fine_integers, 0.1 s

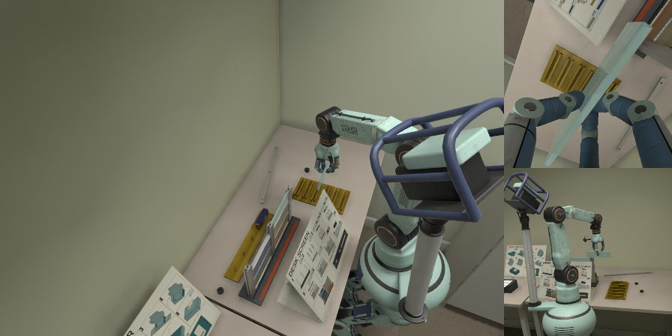R 242 -193 317, -2 -1 -100, 98 -18 -1, 3, tips 0 -12 146, 6 6 144, -6 6 143. Base. Camera 213 721 1266, 24 -65 -72, -96 -27 -8
24151,-19318,31683,-24124,-20075,306,292,0,-1208,14572,605,559,14398,-584,557,14338,0,0,0

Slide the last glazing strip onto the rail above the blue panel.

27755,-15011,32083,-24092,-20071,129,0,0,191,13750,-782,-458,13364,608,-343,13414,1,2,1
